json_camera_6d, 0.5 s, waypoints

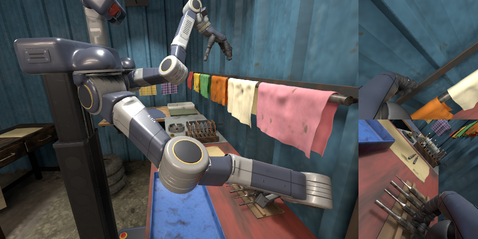R 286 275 591, 13 83 55, -22 -51 83, 5, tips 14 37 124, 24 57 125, 6 58 125, -10 40 60, -21 40 54. L 181 -289 805, 5 96 29, -99 8 -9, 96, tips 15 12 123, 21 -106 124, 4 -106 125, -13 -107 122, -28 -104 102. Base. Camera 1290, -5 -96 -29
{"right": {"position": [0.286, 0.275, 0.591], "rotation": [-0.967, 0.225, -0.117, -0.220, -0.512, 0.830], "gripper": 0.005, "thumb": [0.014, 0.037, 0.124], "index": [0.024, 0.057, 0.125], "middle": [0.006, 0.058, 0.125], "ring": [-0.010, 0.040, 0.060], "little": [-0.021, 0.040, 0.054]}, "left": {"position": [0.181, -0.289, 0.805], "rotation": [0.112, 0.285, -0.952, -0.993, 0.077, -0.094], "gripper": 0.096, "thumb": [0.015, 0.012, 0.123], "index": [0.021, -0.106, 0.124], "middle": [0.004, -0.106, 0.125], "ring": [-0.013, -0.107, 0.122], "little": [-0.028, -0.104, 0.102]}, "base": [0.000, 0.000, 0.000]}

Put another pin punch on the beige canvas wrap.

{"right": {"position": [0.268, 0.245, 0.594], "rotation": [-0.970, 0.221, -0.103, -0.206, -0.513, 0.833], "gripper": 0.000, "thumb": [0.016, 0.048, 0.120], "index": [0.023, 0.051, 0.123], "middle": [0.006, 0.052, 0.122], "ring": [-0.010, 0.041, 0.057], "little": [-0.021, 0.040, 0.052]}, "left": {"position": [0.181, -0.289, 0.805], "rotation": [0.112, 0.285, -0.952, -0.993, 0.077, -0.093], "gripper": 0.096, "thumb": [0.015, 0.012, 0.123], "index": [0.021, -0.106, 0.124], "middle": [0.004, -0.106, 0.125], "ring": [-0.013, -0.107, 0.122], "little": [-0.028, -0.104, 0.102]}, "base": [0.000, 0.000, 0.000]}
